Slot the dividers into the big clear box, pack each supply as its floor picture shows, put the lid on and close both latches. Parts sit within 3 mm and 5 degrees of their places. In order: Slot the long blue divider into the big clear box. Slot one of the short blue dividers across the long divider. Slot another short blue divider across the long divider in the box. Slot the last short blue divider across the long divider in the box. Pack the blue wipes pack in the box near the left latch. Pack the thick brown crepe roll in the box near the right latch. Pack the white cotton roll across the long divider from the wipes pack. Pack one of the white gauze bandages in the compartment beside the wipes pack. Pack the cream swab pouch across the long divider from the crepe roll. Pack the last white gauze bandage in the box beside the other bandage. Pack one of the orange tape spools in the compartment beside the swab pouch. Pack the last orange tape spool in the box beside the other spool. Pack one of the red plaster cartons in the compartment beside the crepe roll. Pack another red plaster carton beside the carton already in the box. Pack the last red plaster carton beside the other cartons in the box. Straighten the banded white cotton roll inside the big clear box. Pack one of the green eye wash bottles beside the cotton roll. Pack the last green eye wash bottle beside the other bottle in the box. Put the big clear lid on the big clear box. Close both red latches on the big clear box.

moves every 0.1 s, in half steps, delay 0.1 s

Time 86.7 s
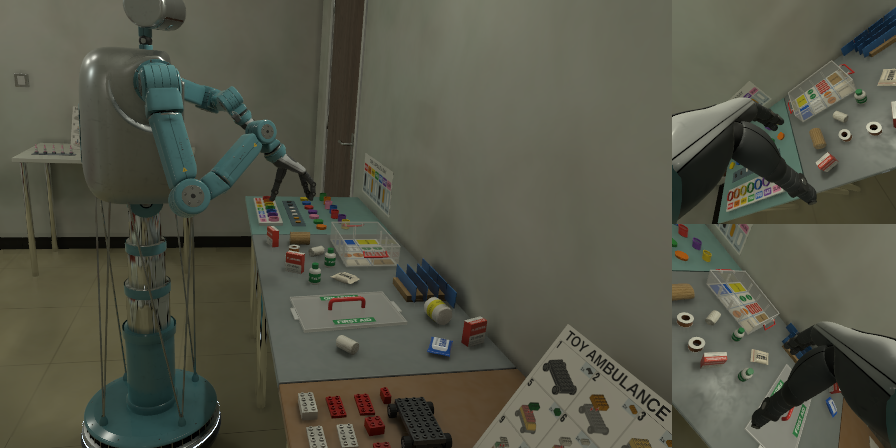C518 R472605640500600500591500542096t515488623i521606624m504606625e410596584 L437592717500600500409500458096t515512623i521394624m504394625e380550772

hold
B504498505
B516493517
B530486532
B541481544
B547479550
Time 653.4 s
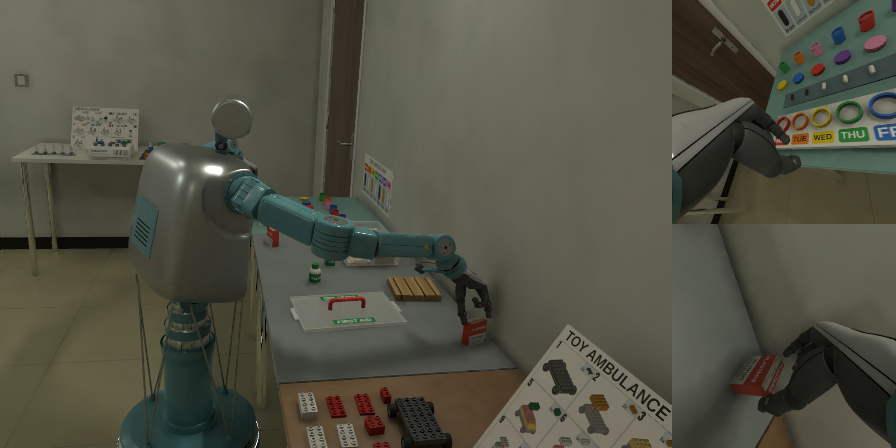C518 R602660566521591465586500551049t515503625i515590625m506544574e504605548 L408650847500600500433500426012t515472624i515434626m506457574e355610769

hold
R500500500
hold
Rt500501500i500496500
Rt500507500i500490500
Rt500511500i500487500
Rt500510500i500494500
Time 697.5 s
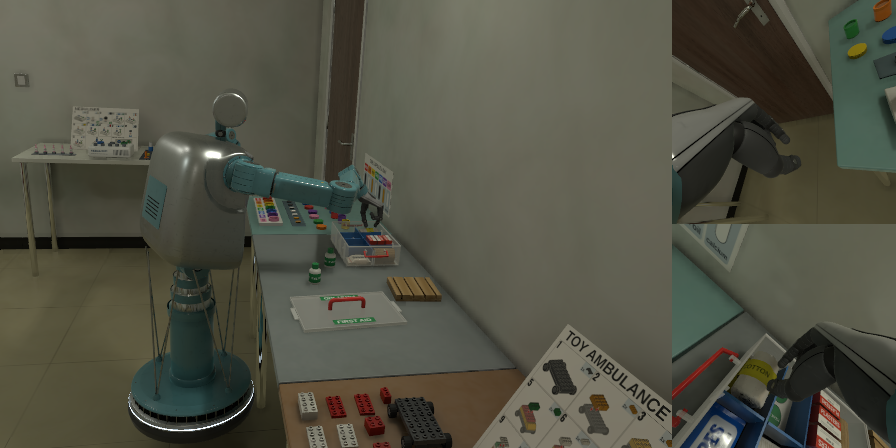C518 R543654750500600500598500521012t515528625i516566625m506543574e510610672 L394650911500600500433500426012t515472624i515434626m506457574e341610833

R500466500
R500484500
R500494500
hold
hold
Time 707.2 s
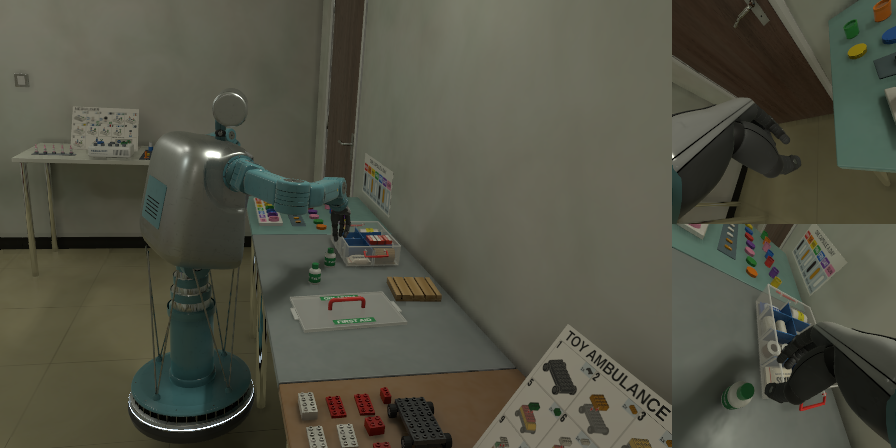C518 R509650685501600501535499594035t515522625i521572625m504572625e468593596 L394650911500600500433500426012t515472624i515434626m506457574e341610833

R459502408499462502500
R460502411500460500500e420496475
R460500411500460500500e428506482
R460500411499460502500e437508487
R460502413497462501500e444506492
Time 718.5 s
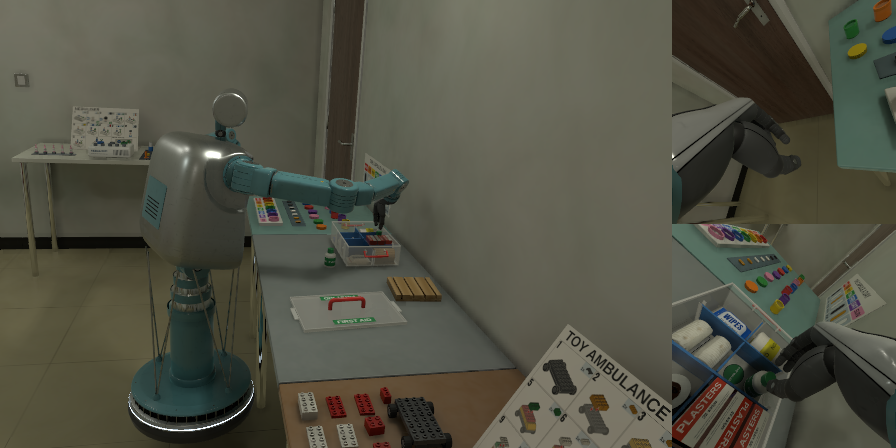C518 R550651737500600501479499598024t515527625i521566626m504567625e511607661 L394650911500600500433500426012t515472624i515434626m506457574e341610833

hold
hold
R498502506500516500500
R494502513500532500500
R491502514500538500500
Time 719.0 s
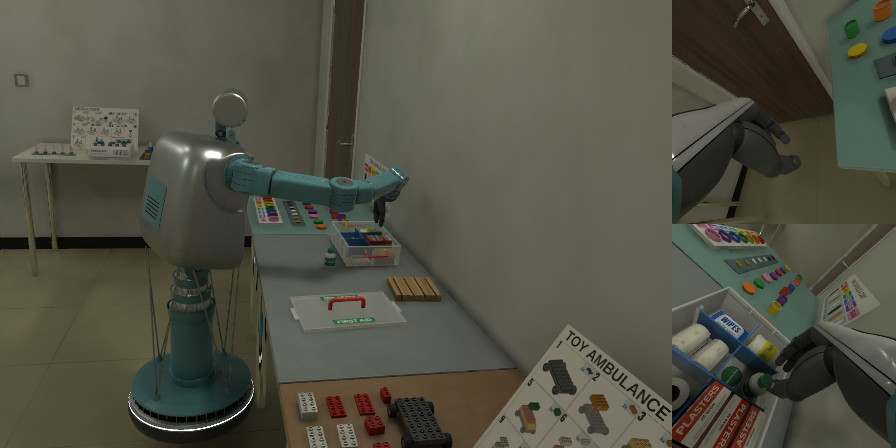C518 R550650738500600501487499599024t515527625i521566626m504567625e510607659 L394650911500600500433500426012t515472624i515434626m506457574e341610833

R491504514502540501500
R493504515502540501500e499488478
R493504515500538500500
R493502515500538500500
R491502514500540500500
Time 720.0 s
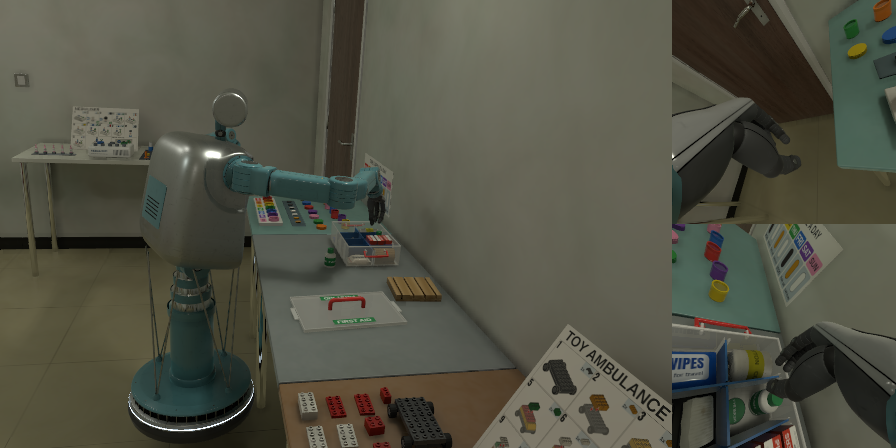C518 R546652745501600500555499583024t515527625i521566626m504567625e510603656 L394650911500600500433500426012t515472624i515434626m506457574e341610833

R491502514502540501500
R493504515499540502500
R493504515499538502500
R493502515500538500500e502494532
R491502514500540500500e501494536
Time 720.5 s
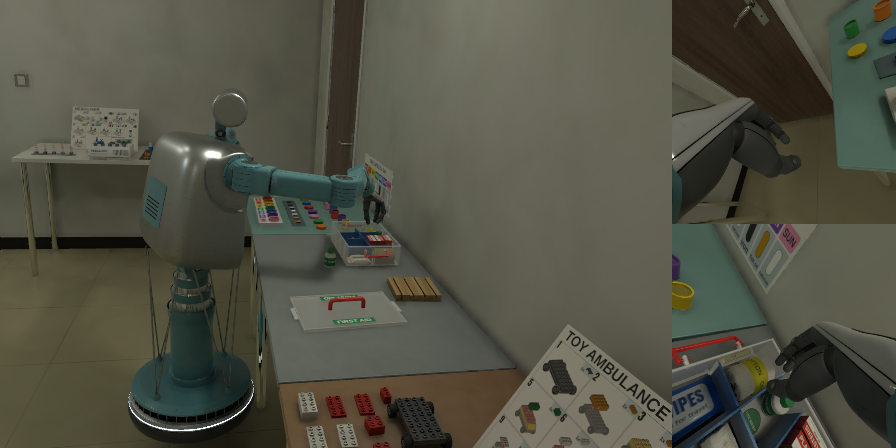C518 R543653749500600501583499555024t515527625i521566626m504567625e511603663 L394650911500600500433500426012t515472624i515434626m506457574e341610833

R491502514500540500500e500496538
R491504514500538500500
R493504515498538499500
R493506515498536499500
R495522509500522500500
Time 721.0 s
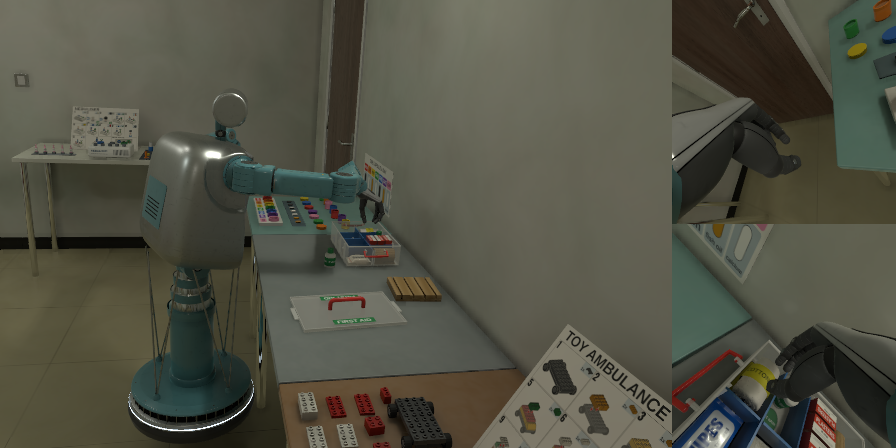C518 R541654753501600500597499523024t515527625i521566626m504567625e510603674 L394650911500600500433500426012t515472624i515434626m506457574e341610833

R499538502500508500500
R501540498
R500528500
R499514502
hold
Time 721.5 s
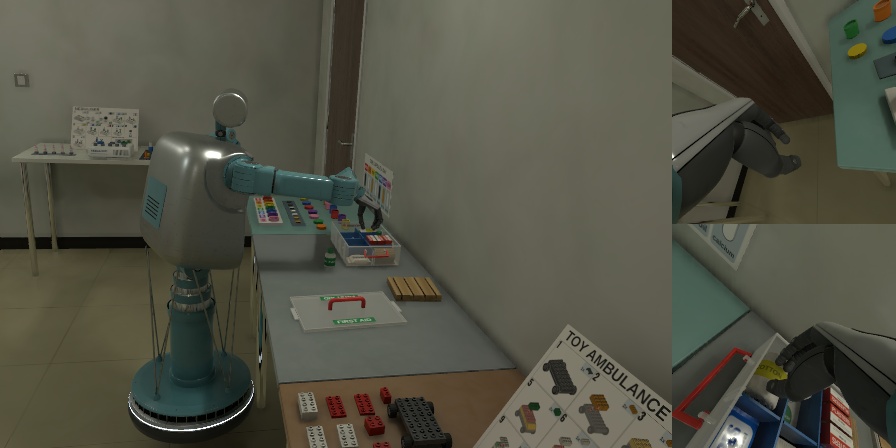C518 R541661754501600500598499519024t515527625i521566626m504567625e510607675 L394650911500600500433500426012t515472624i515434626m506457574e341610833

R499502504
R499502508i500501500
R499502510m501501500
R497502508t499499500
R499500504t499499499
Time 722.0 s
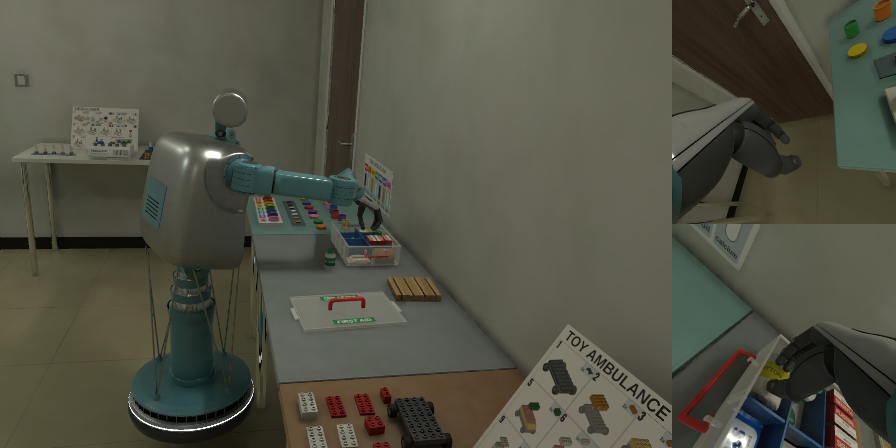C518 R541661755501600500598499519024t515527625i521567626m504567625e509607677 L394650911500600500433500426012t515472624i515434626m506457574e341610833

hold
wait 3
Rt501502500i500497499m499499500
hold
hold
Rt500501500
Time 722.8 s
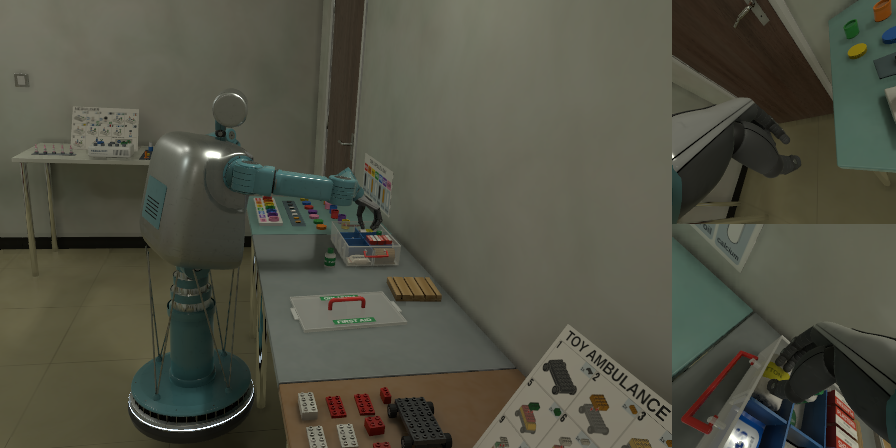C518 R541661755501600500598499519022t515528624i521564625m504566625e509607677 L394650911500600500433500426012t515472624i515434626m506457574e341610833

Rt500501500i500499500
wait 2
R500498500m500499500
R500494500
R500488500501500503500t500499500
R500482500
R501470498500500500500i500501500
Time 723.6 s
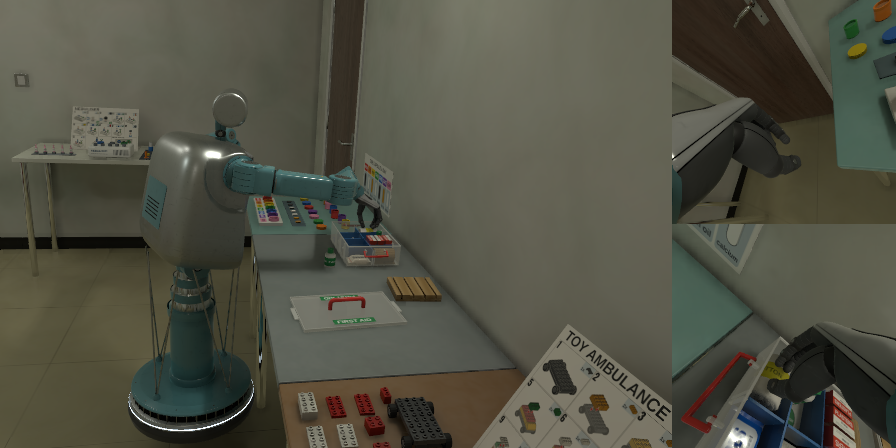C518 R541659755500600500598500519021t515528624i521563625m504565625e510607677 L394650911500600500433500426012t515472624i515434626m506457574e341610833

R500458500t500499501i500503501m500502501e503474499
R500458500e503472499
R500470500m500501500
R500486500
hold
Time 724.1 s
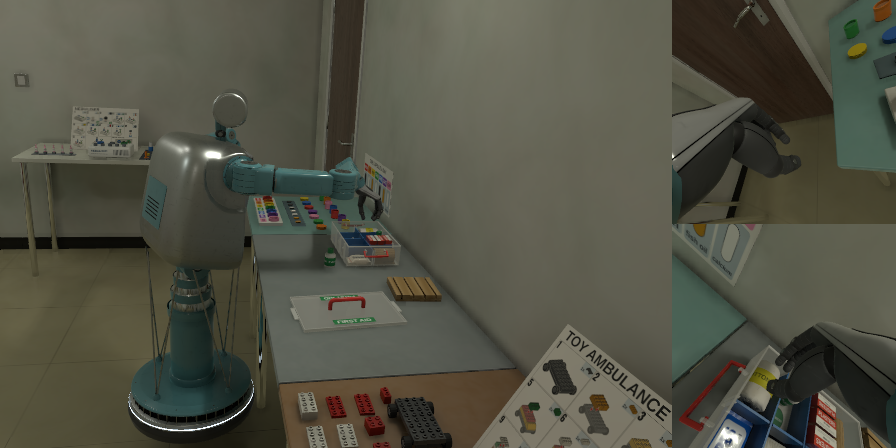C518 R541651755500600500598500519024t515527625i521566626m504566625e510602677 L394650911500600500433500426012t515472624i515434626m506457574e341610833

hold
R500500500 B500500499
B499498490
B497495475
B495492459
B493490446
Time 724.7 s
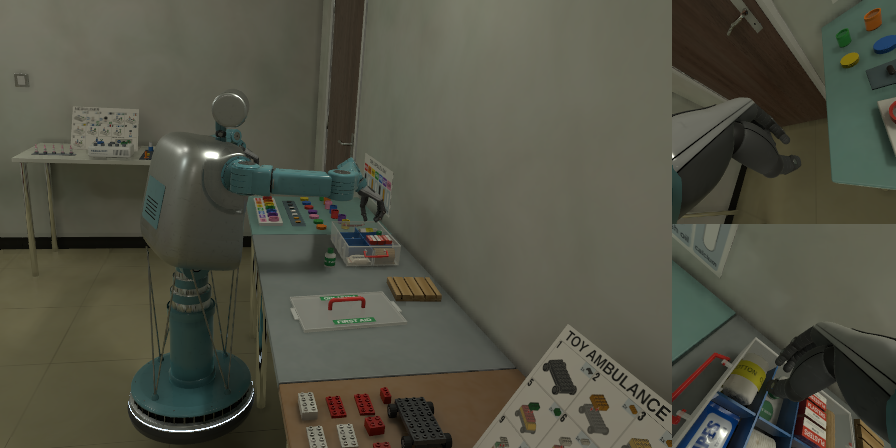C518 R545651737500600500599500510024t515527625i521566626m504566625e508602665 L413650906500600500426500432012t515472624i515434626m506457574e350610833

B492488437
B491487433
B491488433
B492489438
B493490446
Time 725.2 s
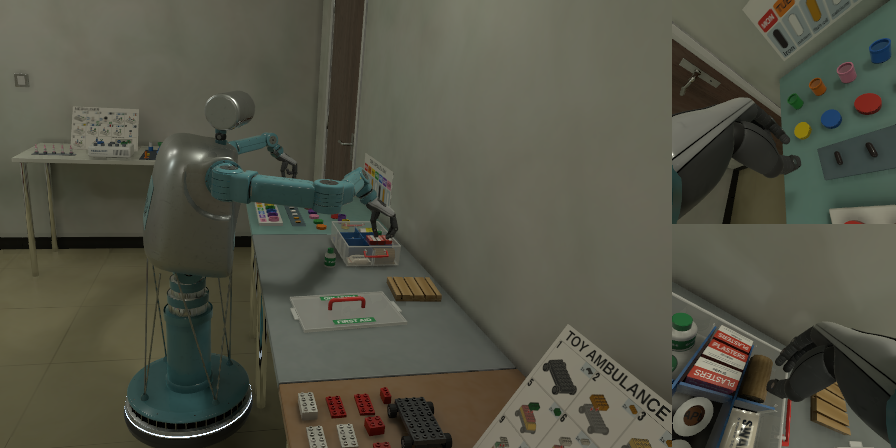C518 R550651691500600500599500488024t515527625i521566626m504566625e496602627 L459650885500600500413500451012t515472624i515434626m506457574e384610828

B495492458
B497495473
B499498489
hold
hold
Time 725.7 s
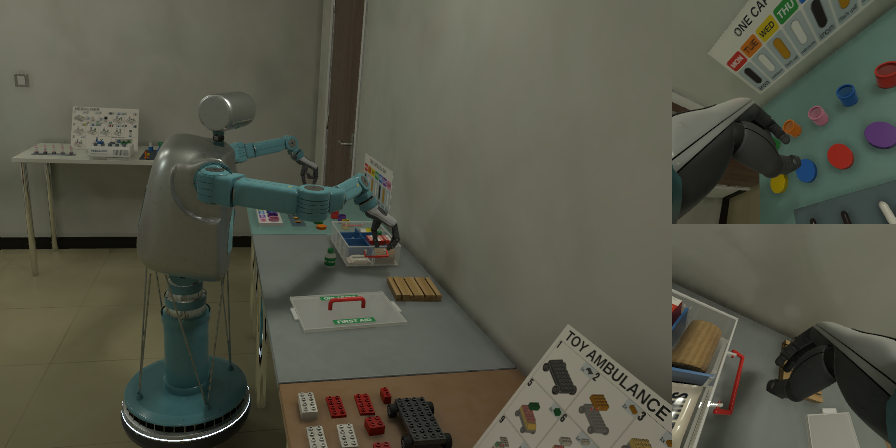C518 R548651674500600500598500479024t515527625i521566626m504566625e489602614 L476650875500600500409500459012t515472624i515434626m506457574e396610824

hold
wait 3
Lt500501500i500498500m500500501
Lt500509502i500490502m500499509
Lt500523502i500477502m498488533
Lt500530500i503472500m497459547
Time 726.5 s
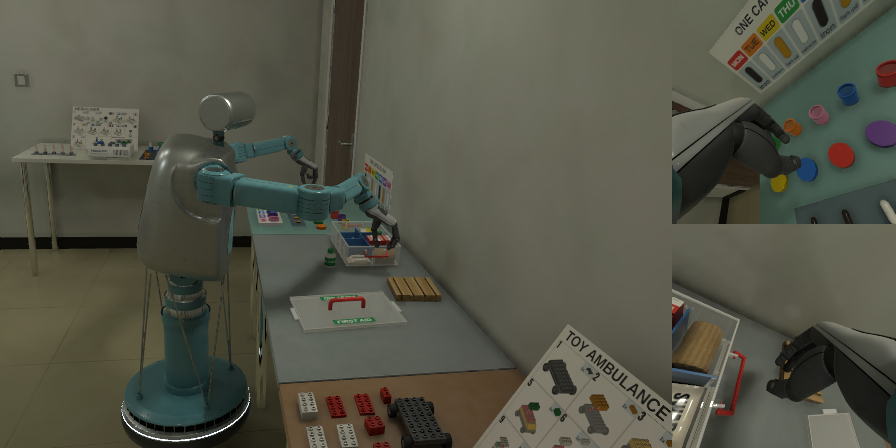C518 R548651674500600500598500479024t515527625i521566626m504566625e489602614 L475650875500600500409500459020t515477626i515427627m506457580e396610824

Lt500529497i504477498m497446539
Lt500519497i506484497m500451518
Li504490497m501473503
Lt500505499m501487499
hold
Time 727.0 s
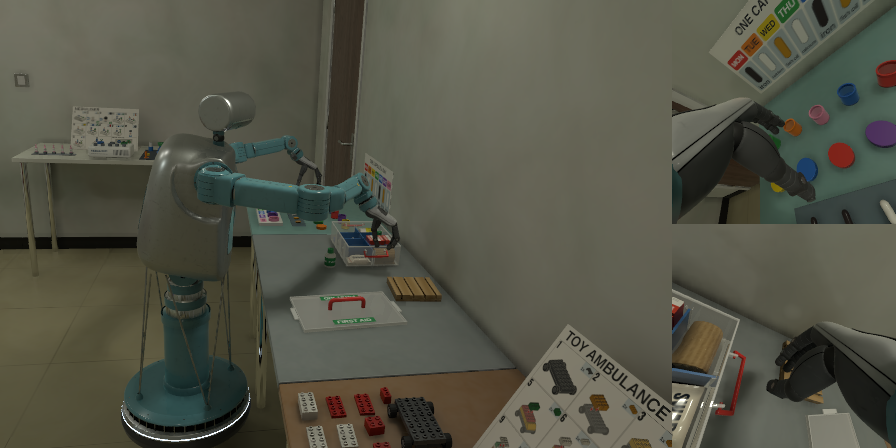C518 R548651674500600500598500479024t515527625i521566626m504566625e489602614 L475650875500600500409500459096t515511623i521398625m504396626e396610824

hold
hold
hold
R484496484500488500500 L504500476500508500500t500492501i500501500m500504500
R468492470500474500500 L507500448500516500500t500486502i500506500m500509500
R457490458500466500500 L510498421500524500500t500484501i500508499m500512500
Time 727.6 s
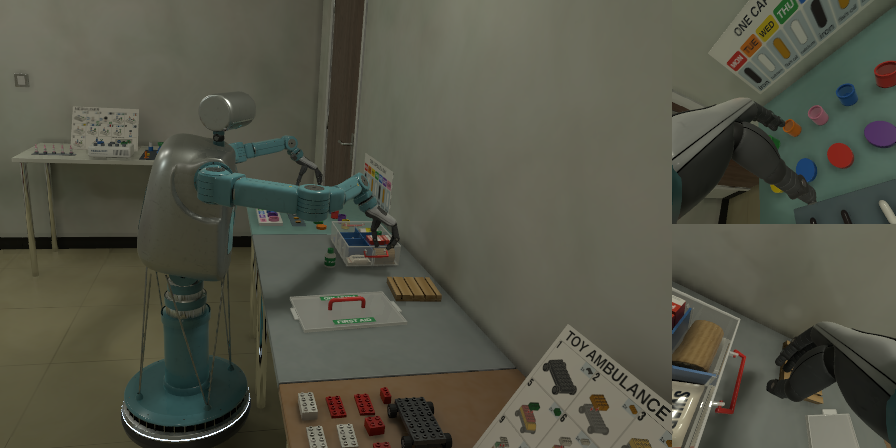C518 R546650672500600500599500485024t515527625i521566626m504566625e487602608 L476650872500600500407500462094t515508624i521401626m504396625e393609824

R451490456500464500500 L513498405500528500500t500487500i500506499m500512500
R451490456500462500500 L515502398500532500500t500489500i500507499m500512500
R452490454500462500500 L517500394500534500500t500488500i500511500m500512500
R454490455499462502500 L515500393498534499500t500487500i500511500m500512500
R453490457499462502500 L515500393498532499500t500489500i500511500m500512500
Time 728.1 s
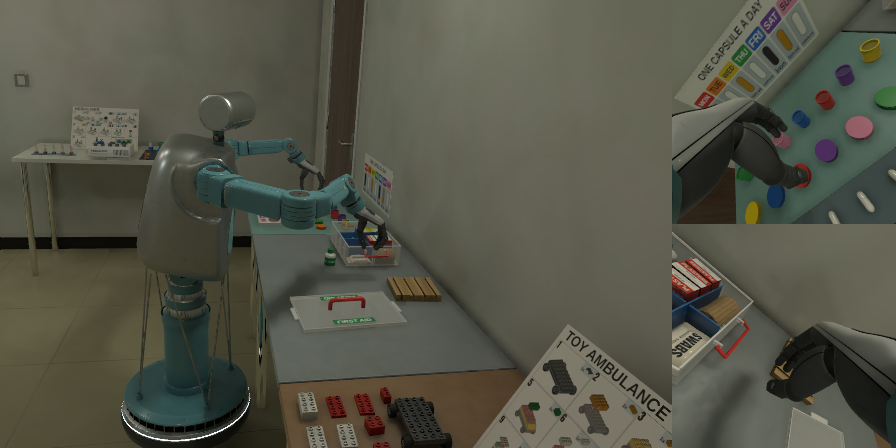C518 R533647659501600500598499522024t515527625i521566626m504566625e476601587 L480650843501600501400501492053t515485625i521417626m504417625e387606825

R453490457501462503500 L514502395500532500500t500498500i500511500m500511500
R452490454502464501500 L517500394499534502500t500498500i500505500m500505500
R452490454500464500500 L517500394497534501500t500502500i500501500m500499500
R454490455499462502500 L516500396498532499500t500496500i500502500m500501500
R454490455499462502500 L514500395500532500500t500499500m500502500
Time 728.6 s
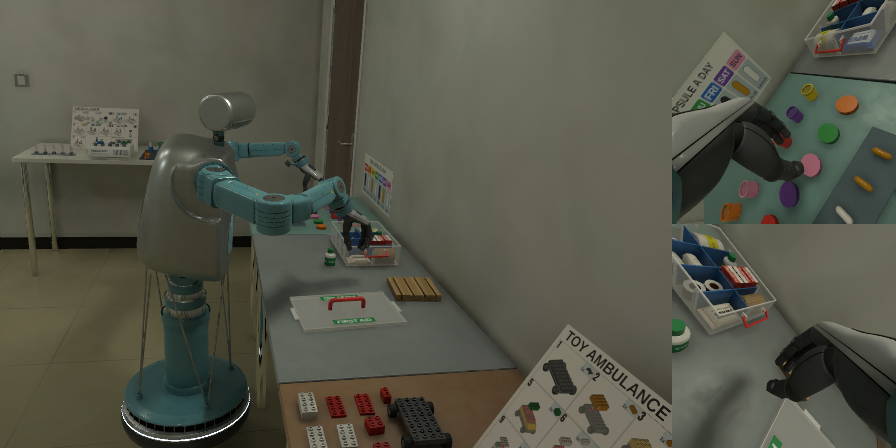C518 R520644647501600500584499554024t515527625i521566626m504566625e461600571 L484650815500600500402500522041t515481625i521426626m504425625e390610824

R453490457500464500500 L515502393500534500500t500497500m500501500e538526494
R460492461500468500500 L517500394498534499500t500499500m500501500e545528492
R468492470500474500500 L516500396498532499500e551532487
R482496484499484502500 L516502396499532502500e558534484
L514500395500532500500
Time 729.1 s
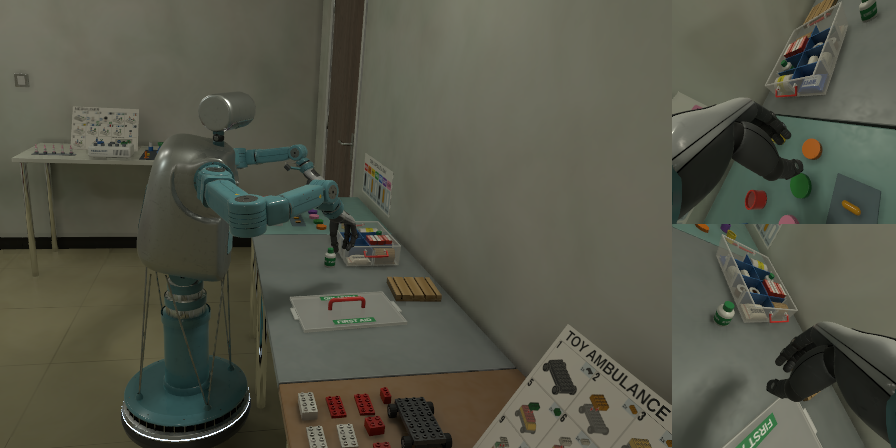C518 R511642638501600501568499573024t515527625i521566626m504566625e449599564 L488650789500600500412500548036t515479625i521428626m504427625e403618822

L515500393500534500500
L517500394500534500500
L516500396500532500500
L514500395498532499500
L515500393498532499500
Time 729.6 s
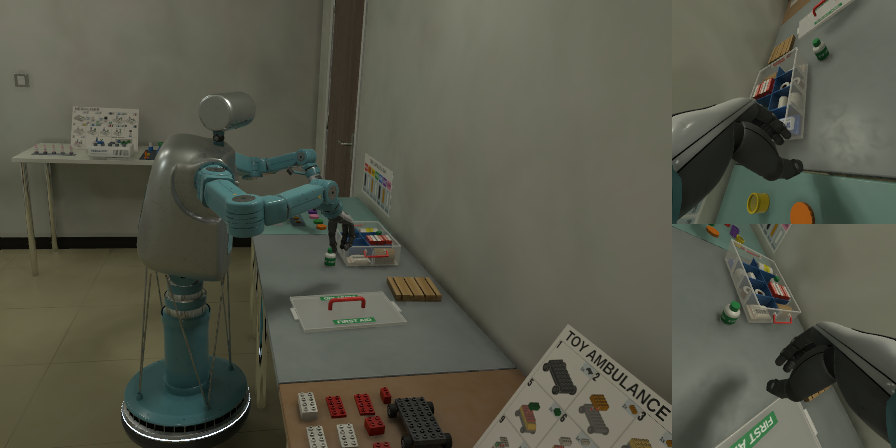C518 R511642638500600500567500574024t515527625i521566626m504566625e449599564 L492650761500600501430500572036t515479625i521428626m504427625e421626813

L517502394500532500500
L516500396500532500500
L514500395500534500500
L514500395500534500500
L515500393498532499500
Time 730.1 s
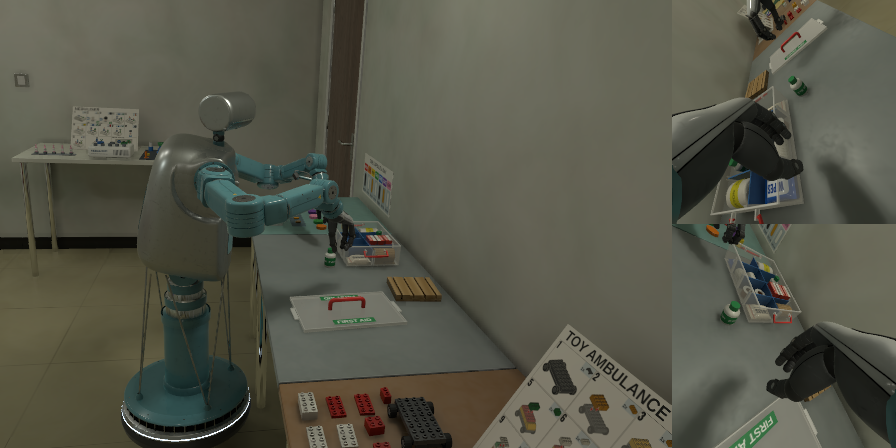C518 R511642638500600500568500574024t515527625i521566626m504566625e449599564 L496651732500600501456499590036t515479625i521428626m504427625e441629797

L515500393498532499500
L516500396500532500500
L516500396500532500500
L515500393500532500500
L513500397500532500500
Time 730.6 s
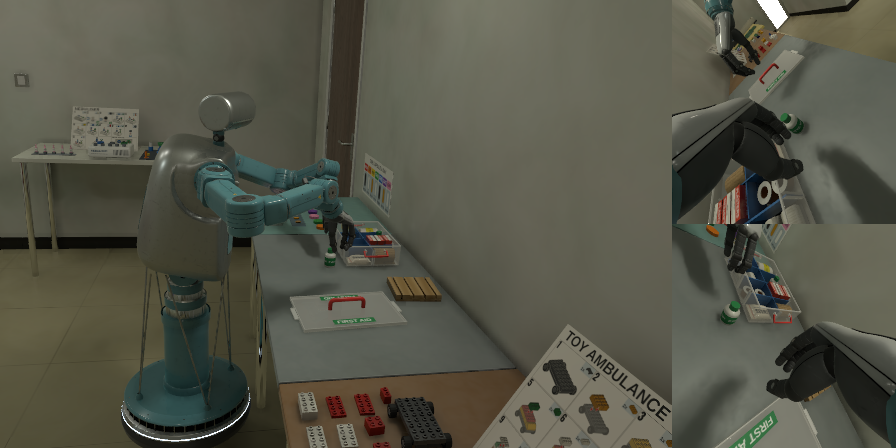C518 R511642638500600500568500574024t515527625i521566626m504566625e449599564 L501651704500600500484499599036t515479625i521428626m504427625e456627774

L513500405498528499500
L510500425499522497500
L508500450499516497500
L504500476
L501500492500502500500
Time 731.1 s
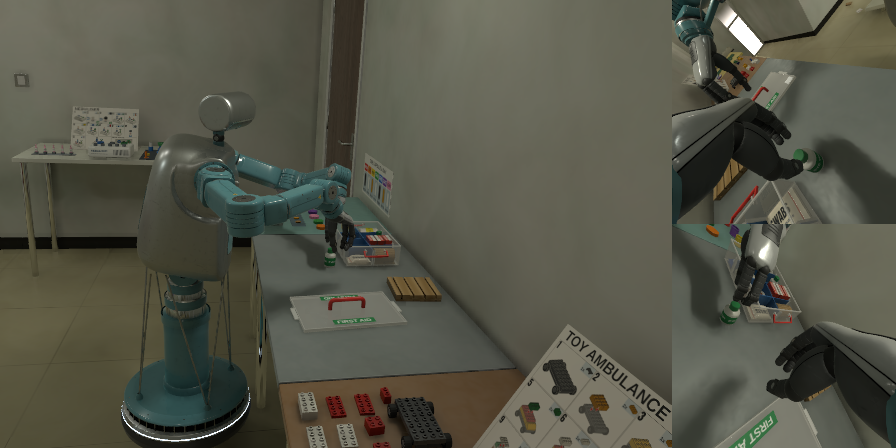C518 R511642638500600500568500574024t515527625i521566626m504566625e449599564 L503651684500600500506500600036t515479625i521428626m504427625e461623757

hold
hold
hold
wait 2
L502500501
hold
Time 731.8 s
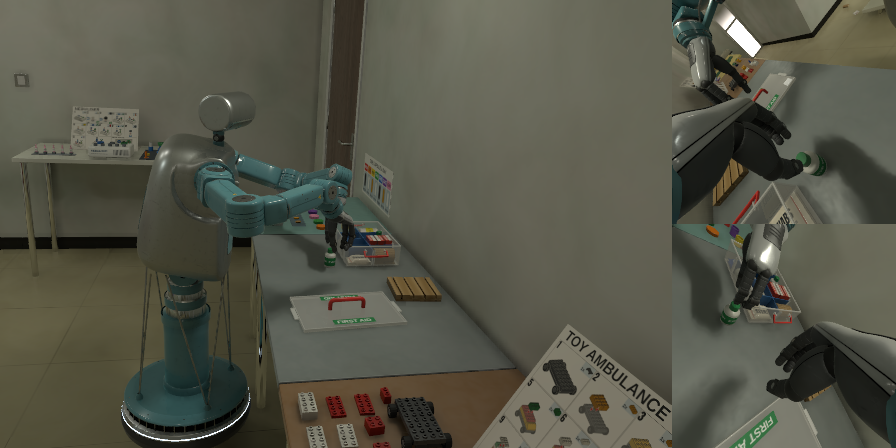C518 R511642638500600500568500574024t515527625i521566626m504566625e449599564 L504651684500600500506500600036t515479625i521428626m504427625e461623757

hold
hold
L502518501
L504536501
L504544501
L502540501e495512503
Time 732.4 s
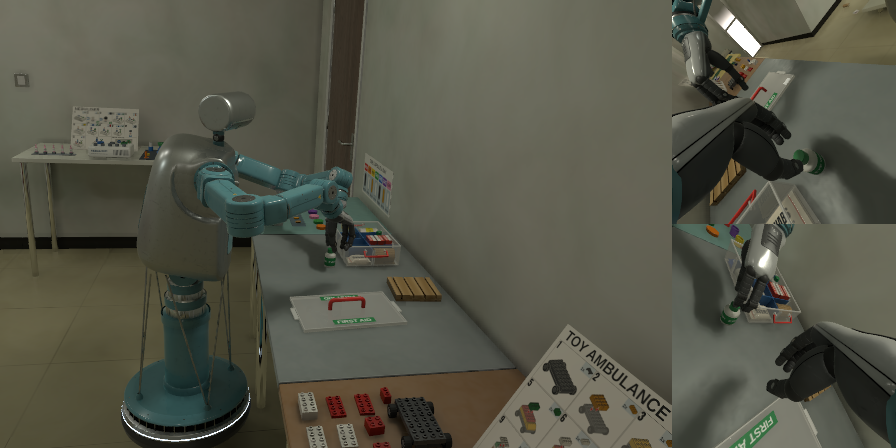C518 R511642638500600500568500574024t515527625i521566626m504566625e449599564 L504656684500600500506500600036t515479625i521428626m504427625e460625757

L502532501
L500524500
L500514500
hold
hold
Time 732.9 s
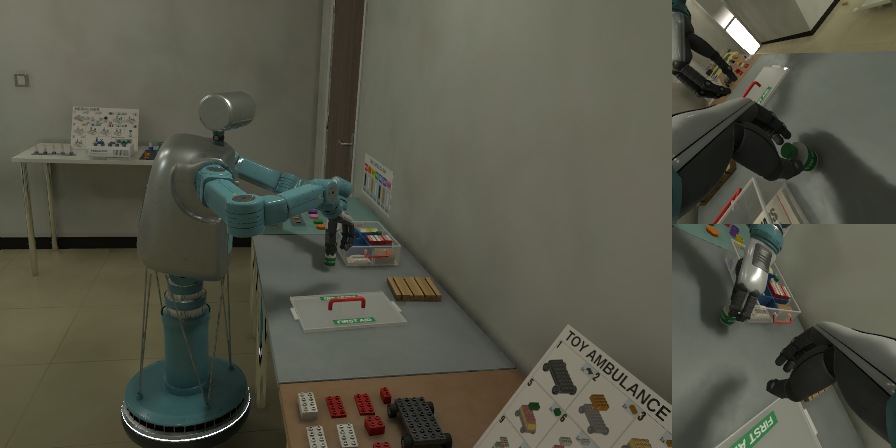C518 R511642638500600500568500574024t515527625i521566626m504566625e449599564 L504662684500600500506500600036t515479625i521428626m504427625e460627757

hold
Lt500494500i500506500m500505500
hold
Li500506500m500505500
Lt500495500i500506500m500505500
Lt500495500i500506500m500505500
Lt500495500i500506500m500505500
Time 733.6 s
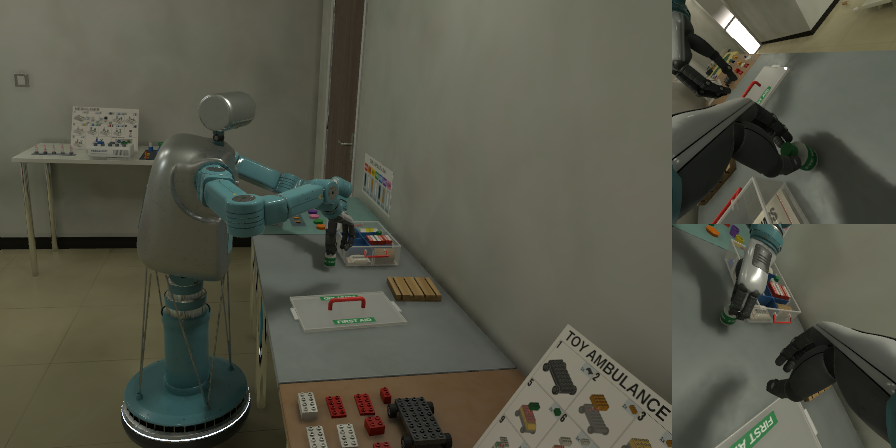C518 R511642638500600500567500574024t515527625i521566626m504566625e449599564 L504662684500600500506500600020t515471625i521437626m504435625e460627757

Li500502500m500505500
Lt500500499m500505500
Lm500505500
Lt500493498i500505498m500500499
Lt501487497i500508498m500500499
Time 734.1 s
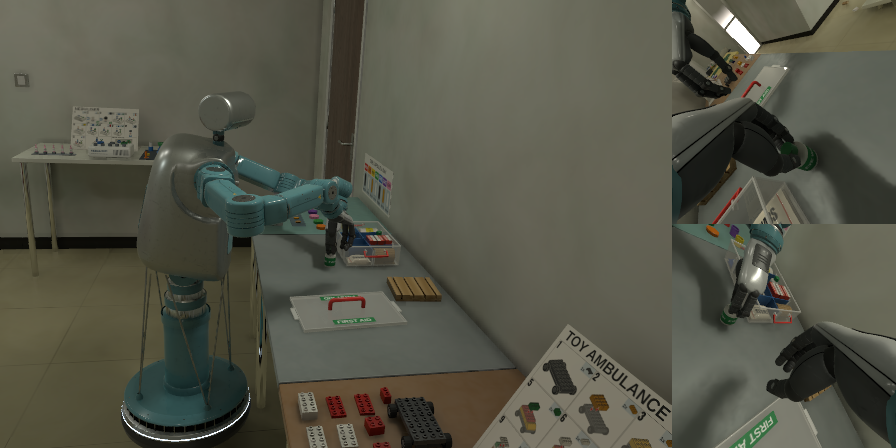C518 R511642638500600500568500574024t515527625i521566626m504566625e449599564 L504662684500600500506500600017t515472625i521439626m504440626e460627757

Lt501486497i500508498m500501499
L500490500500498500500m500503499
L500474500500494500500t501490498
L503452503500486500500
L507430511500476500500
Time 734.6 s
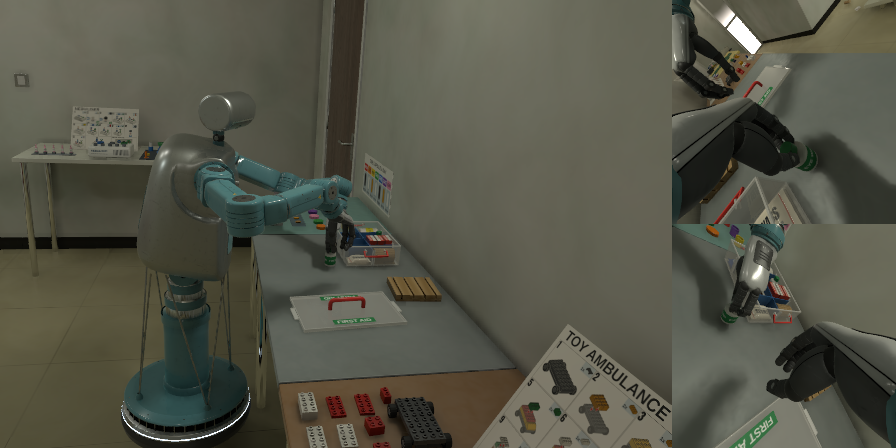C518 R511642638500600500568500574024t515527625i521566626m504566625e449599564 L504658684500600500502500600015t515469625i521439626m504439625e460625758

L514418522500468500500t501488497i499509497m500504498
L523418533500464500500t502487496i499510497
L535430547500464500500t502485495
L542444558500464500500i499510496
L549460567500462500500t502486496i499511496
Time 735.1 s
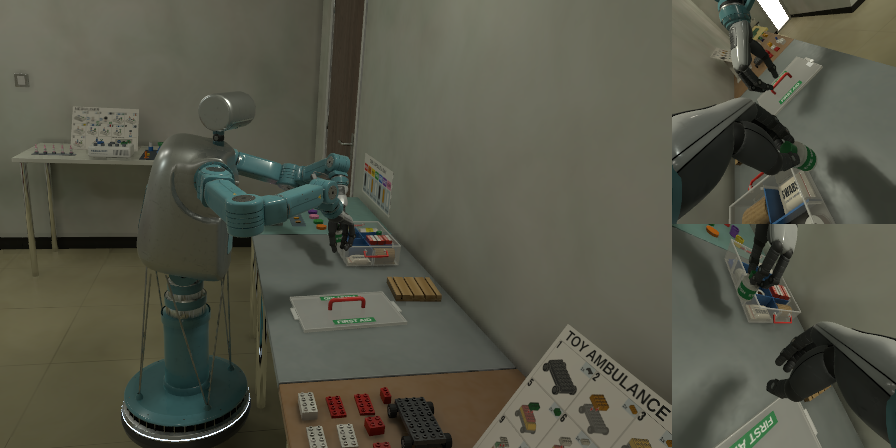C518 R511642638500600500568500574024t515527625i521566626m504566625e449599564 L510639693500600500472500596014t515468624i521439626m504439625e462616766

L554472573500462500500
L557486576500464500500
L556496578500464500500
L556504578500462500500t501488497i500509497
L555510575500462500500t501490498i500508498m501503499
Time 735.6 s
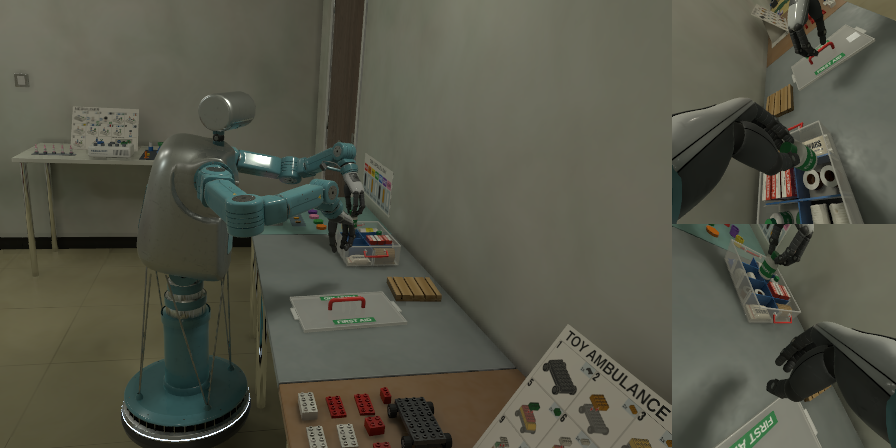C518 R511642638500600500568500574024t515527625i521566626m504566625e449599564 L525634713500600500441500581014t515468624i521440626m504439625e460613773

L555514575501464498500
L555518575501464498500t501489497i499508497e496492520
L547518566501468498500t502488497i499509497
L535516547500476500500t502487496
L520510528502486501500t502486496i499510497m500504499
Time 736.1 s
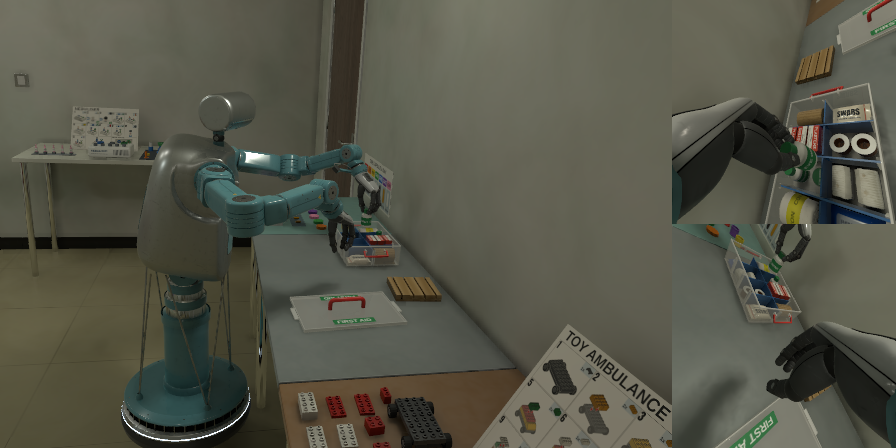C518 R511642638500600500567500574024t515527625i521566626m504566625e449599564 L538638732500600500419500559015t515469625i521440626m505439625e459612777

L509504511
L501500503501498498500m500505498
hold
hold
L501500498
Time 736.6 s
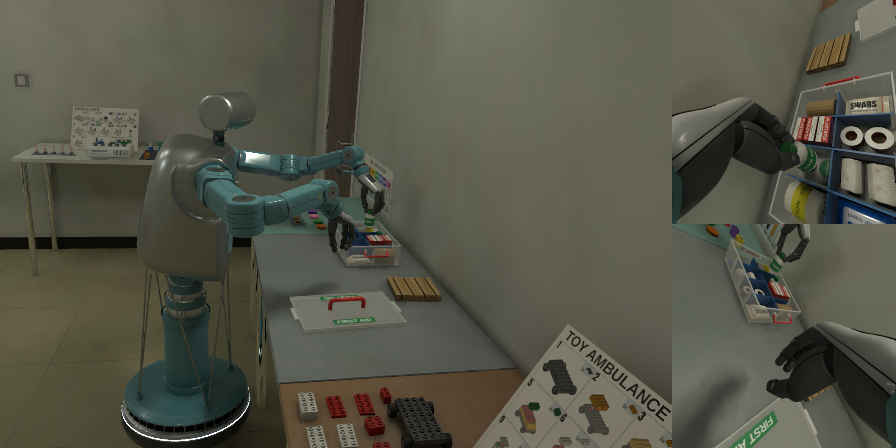C518 R511642638500600500568500574024t515527625i521566626m504566625e449599564 L540639734500600500416500555014t515469625i521440626m504439625e459612777

L500508500499500502500
L501522504497500503500
L500534506495500503500
L501540504
L499542502
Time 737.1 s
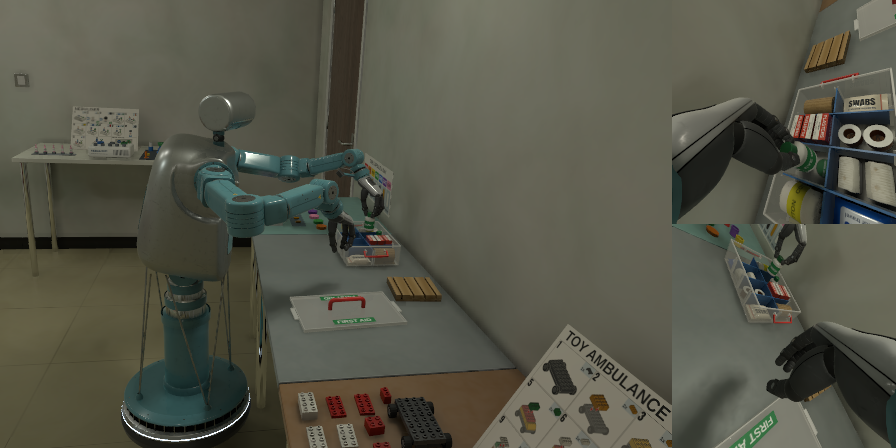C518 R511642638500600500568500574024t515527625i521566626m504566625e449599564 L540644735499600498416500555014t515469625i521440626m504439625e458615778

L500544500
L500544500
L500542500
L500538500
L500532500
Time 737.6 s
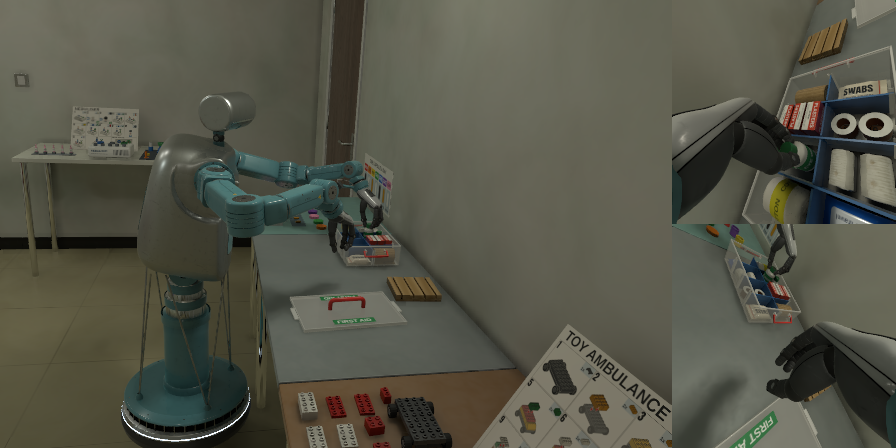C518 R511642638500600500568500574024t515527625i521566626m504566625e449599564 L540655735499600498416500555014t515469625i521440626m504439625e457621777

L500526500
L501520498
L501514498
hold
L499502502
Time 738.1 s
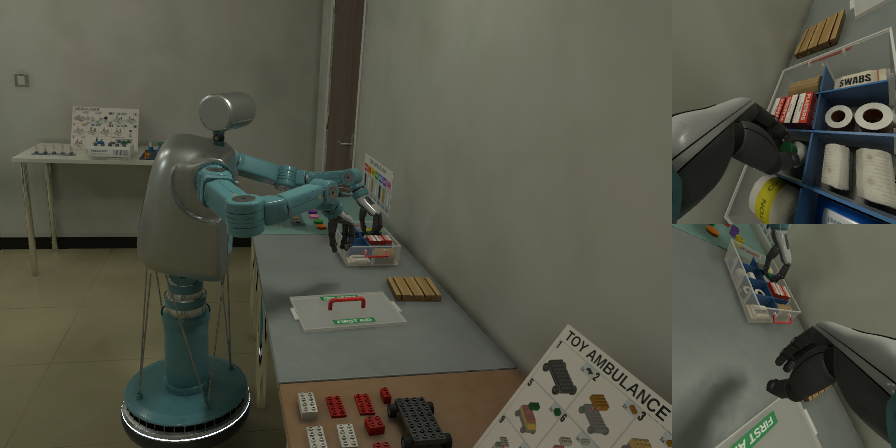C518 R511642638500600500568500574024t515527625i521566626m504566625e449599564 L540661735499600498416500555014t515469625i521440626m504439625e456623777

Li499511496m500504498
hold
Lt501493498i499505498m500502499
Lt500499500i500499500m500500501
Lt500501500m500499500
L500502500t500502500i500499500m500498500
Lt500502500i500498500m500498500
Lt500502500i500497500m500497500
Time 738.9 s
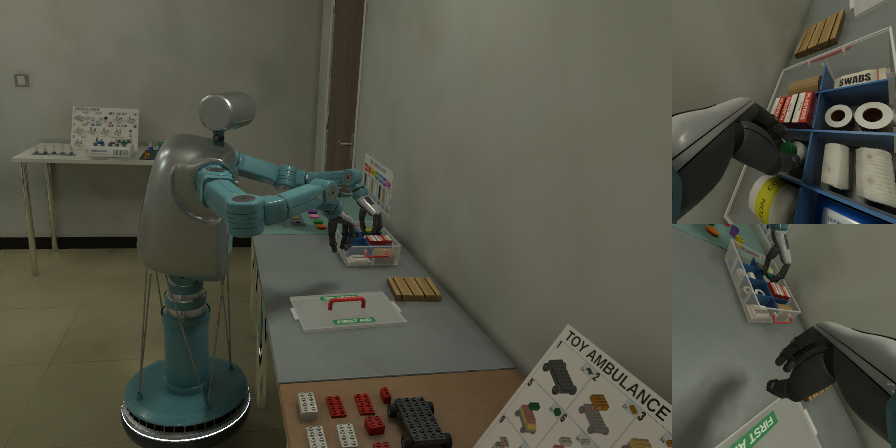C518 R511642638500600500568500574024t515527625i521566626m504566625e449599564 L540661735499600498416500555018t515471625i521438626m504437625e456623777

Lt500504500i500494500m500495500
Lt500502500i500496500m500497500
hold
hold
L500494500i500501499
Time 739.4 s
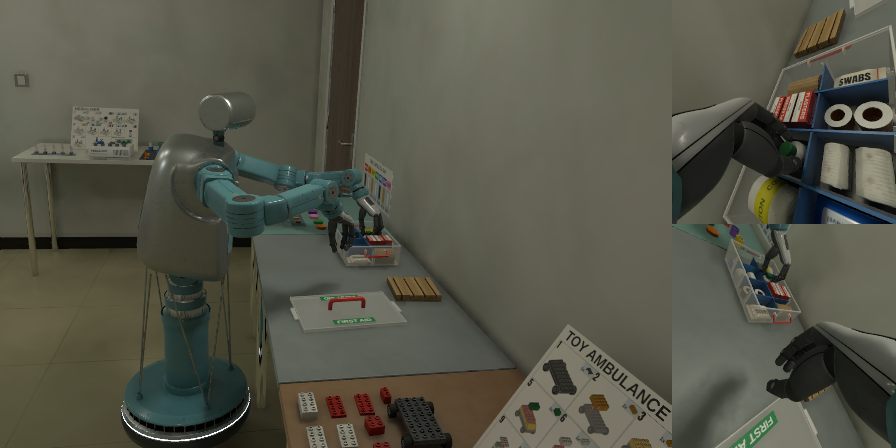C518 R511642638500600500568500574024t515527625i521566626m504566625e449599564 L540661735499600498416500555026t515474625i521433626m504433625e456623777

L500484500
L500470500
L500460500
L500458500
L500464500
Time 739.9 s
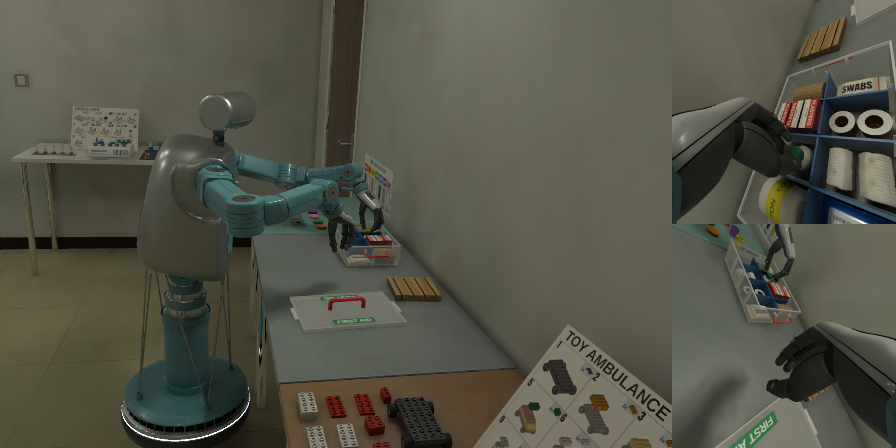C518 R511642638500600500568500574024t515527625i521566626m504566625e449599564 L540652735499600498416500555025t515474625i521434625m504433625e457620777

L500476500
hold
hold
hold
R502506482500488500500t500498500i500502500m500502500 L479492512
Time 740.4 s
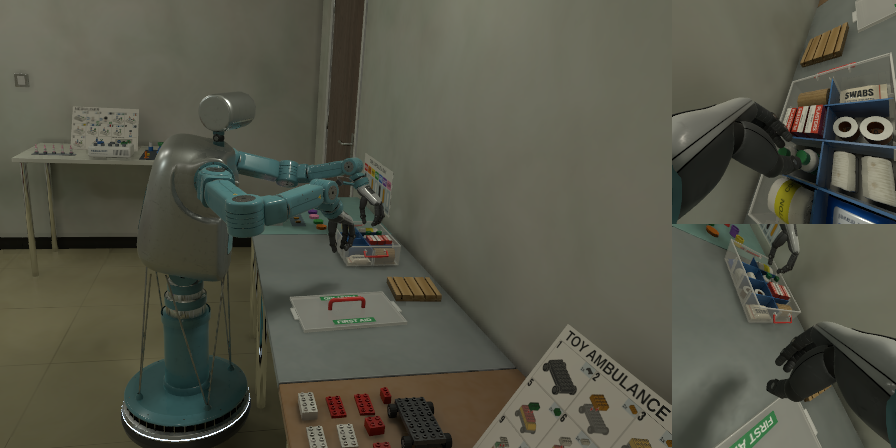C518 R511642638500600500568500574024t515527625i521566626m504566625e449599564 L540650735499600498416500555025t515474625i521434625m504433625e458618777

R506514464500474500500 L456484525e471506554
R507516454500466500500 L432476539
R510516453500464500500 L417472546
R510518453500464500500 L409470552502500501500
R508518452498464499500 L406468553
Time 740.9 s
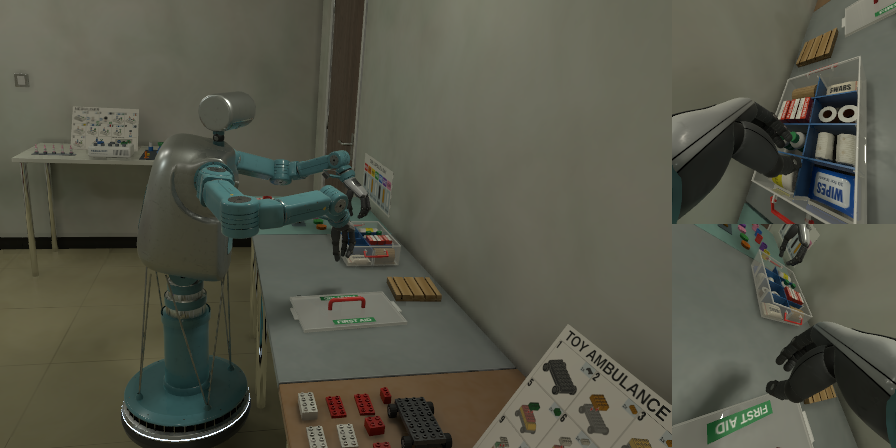C518 R513646627500600500544500590028t515525625i521568626m504568625e446600563 L522644745500600499416500555025t515474625i521434625m504433625e446621795

R508518452498464499500 L406468553
R510518453500464500500 L408468554
R510518453500464500500 L408468554
R508518452498462499500 L409468552502500501500
R508516452498462499500 L410468550
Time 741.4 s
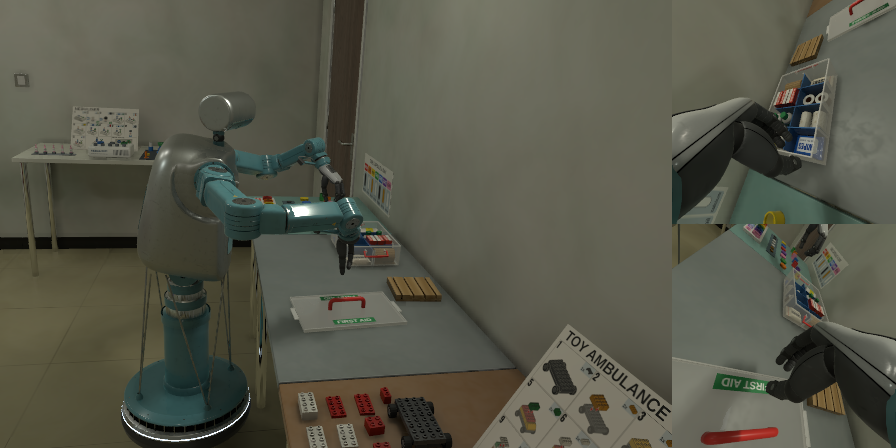C518 R515651614500600500512500599028t515525625i521568626m504568625e449601564 L498635759500600500416500554025t515474625i521434625m504433625e427619812

R510516453498464499500e525498513 L415470547
R510518453500464500500 L434476539e433472537
R510516453500464500500 L455484527
R508518458498468499500 L478492514
R507514466498474499500 L492498504
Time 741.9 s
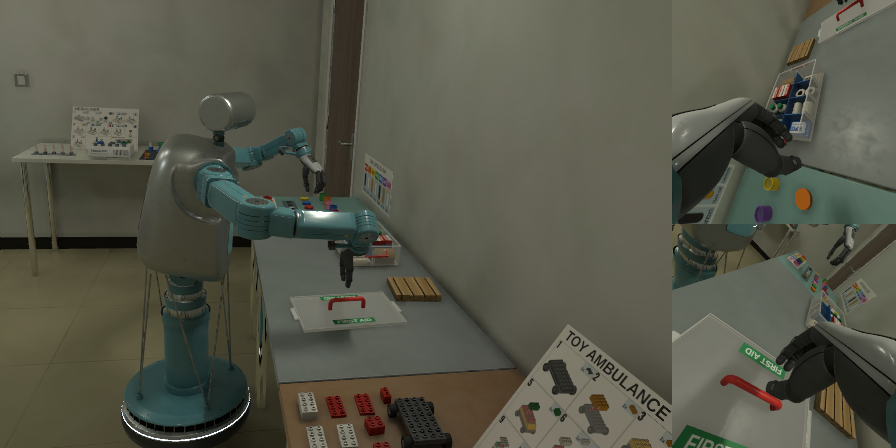C518 R517656601500600500477500597028t515525625i521568626m504568625e457602568 L482630767500600500416500555025t515474625i521434625m504433625e412613821

R504508480498484499500
hold
R498500499500500500500
hold
R500500500
